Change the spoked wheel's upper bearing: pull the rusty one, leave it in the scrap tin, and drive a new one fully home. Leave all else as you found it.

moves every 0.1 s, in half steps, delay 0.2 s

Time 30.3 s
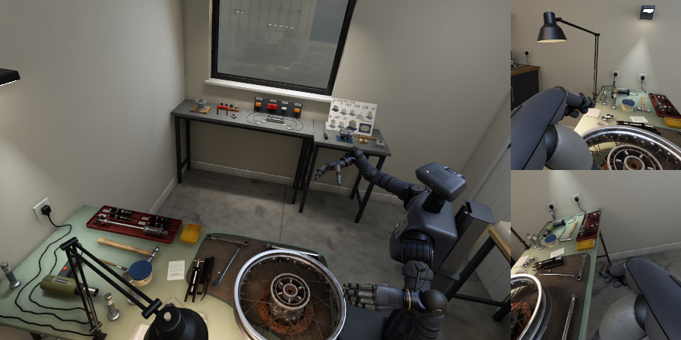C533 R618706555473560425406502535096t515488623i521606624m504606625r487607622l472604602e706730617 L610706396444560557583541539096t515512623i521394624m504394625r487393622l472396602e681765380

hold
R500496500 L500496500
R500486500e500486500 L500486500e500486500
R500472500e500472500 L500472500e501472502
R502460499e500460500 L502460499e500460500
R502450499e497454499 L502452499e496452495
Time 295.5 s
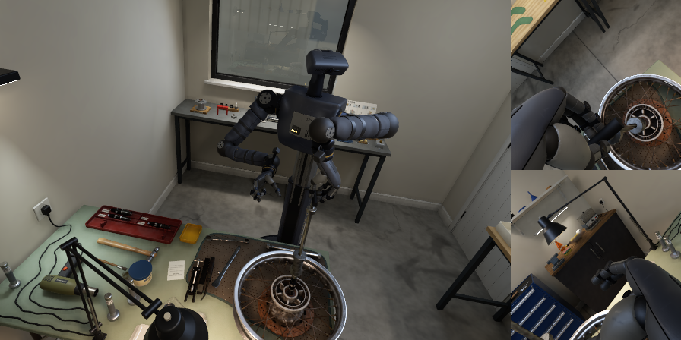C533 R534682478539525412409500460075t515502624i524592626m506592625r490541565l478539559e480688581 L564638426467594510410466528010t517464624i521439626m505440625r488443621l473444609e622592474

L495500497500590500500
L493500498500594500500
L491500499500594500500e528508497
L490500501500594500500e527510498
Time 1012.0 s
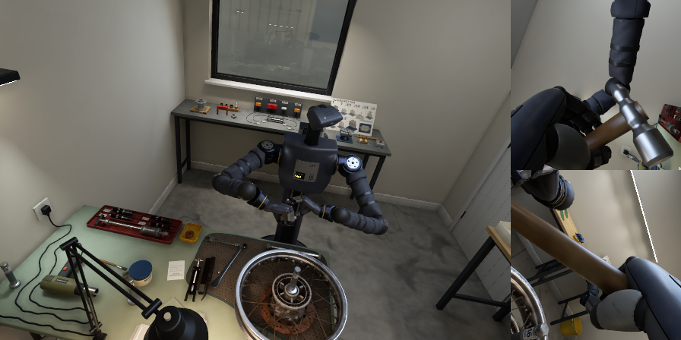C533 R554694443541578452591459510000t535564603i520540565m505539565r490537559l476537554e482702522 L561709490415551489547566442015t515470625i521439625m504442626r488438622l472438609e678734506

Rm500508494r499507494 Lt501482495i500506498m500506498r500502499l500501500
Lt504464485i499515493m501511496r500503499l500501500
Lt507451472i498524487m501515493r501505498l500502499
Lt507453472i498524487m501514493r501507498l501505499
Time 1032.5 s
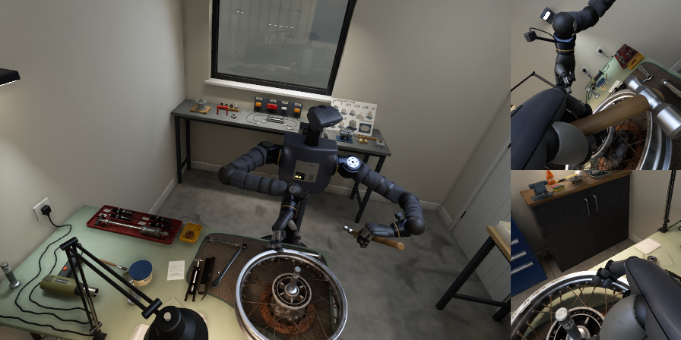C533 R558713441538572442416502446074t515504624i524592625m506594625r490540566l478539560e489687516 L638720461455589489588542479000t514449620i521447624m504457621r487453621l473454608e715707525

R511524484498500501500t500506500i500495500m500489500
R511526484i500496500m500495500
R511526484498500501500t500499500i500499500m501500500
R511526484t501508499i500494499m500497499r500501499l500500499e518506490
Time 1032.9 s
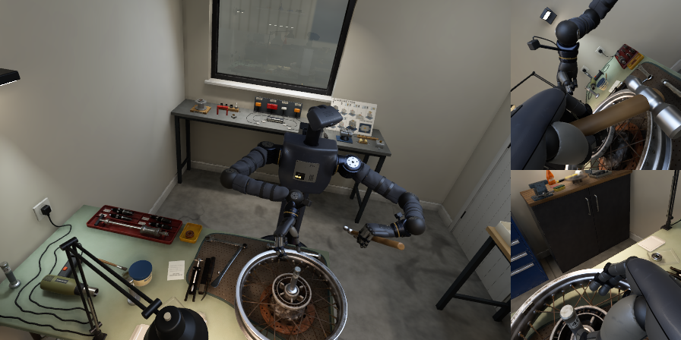C533 R561718437538571441415501447051t515514624i524580625m506580625r490540566l478539560e492690514 L638720461455589489588542479000t514449620i521447624m504457621r487453621l473454608e715707525

R511524482t500501500i500499500m500498500r500501500
R512524479t500509499i500496500m500495499r500501499
R513526481t500497501i500502501m500500501r500500501l501500500
R513526481498502501500
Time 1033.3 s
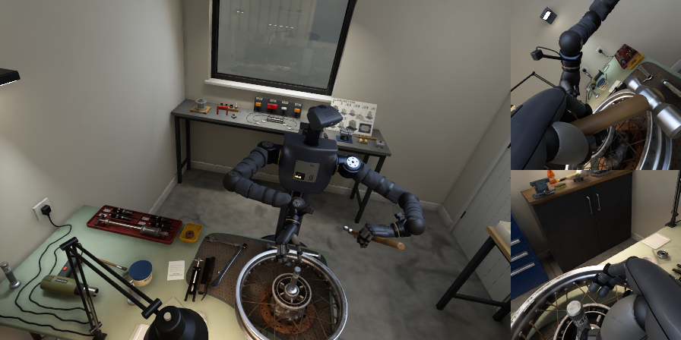C533 R563724433538571441415501447044t515518624i524576625m506578625r490540566l478539559e495692512 L638720461455589489588542479000t514449620i521447624m504457621r487453621l473454608e715707525

R513522481
R510518484
R506512492
R503506495
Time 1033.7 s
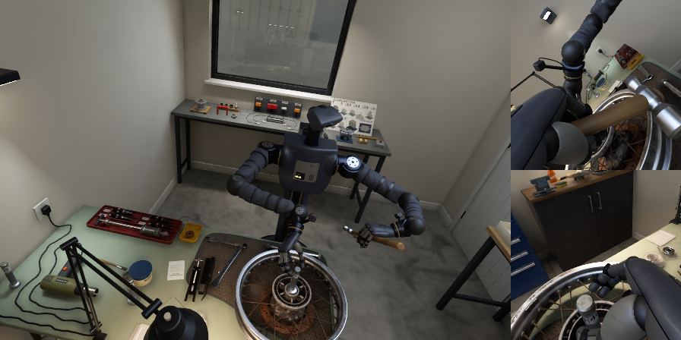C533 R566730428537571440415500447047t515516625i524578626m506578626r490540566l479539559e500696510 L638720461455589489588542479000t514449620i521447624m504457621r487453621l473454608e715707525

R501502497
hold
hold
Rt500509500i500491500m500491500
Rt500513500i500487500m500487500
